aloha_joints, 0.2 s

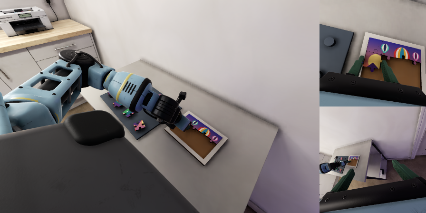R joints 43 65 42 131 106 -100 -147, 360 -377 356, 62 46 -63, 31 -89 -34, 110. L joints 107 57 -105 124 -141 64 78, 508 240 25, 56 -5 -83, -8 -100 0, 51. Torso joints 413. Base. Head 44 45. Camera 169 57 501, 51 49 -71, 70 -72 0
[1.875, 0.997, -1.827, 2.165, -2.462, 1.109, 1.357, 0.46, 0.744, 1.140, 0.741, 2.280, 1.848, -1.745, -2.574, 1.00, 0.413, 0.000, 0.000, 0.000, 0.769, 0.784]

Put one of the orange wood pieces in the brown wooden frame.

[1.889, 1.000, -1.816, 2.170, -2.439, 1.118, 1.345, 0.16, 0.744, 1.140, 0.741, 2.280, 1.848, -1.745, -2.574, 1.00, 0.413, 0.000, 0.000, 0.000, 0.768, 0.784]
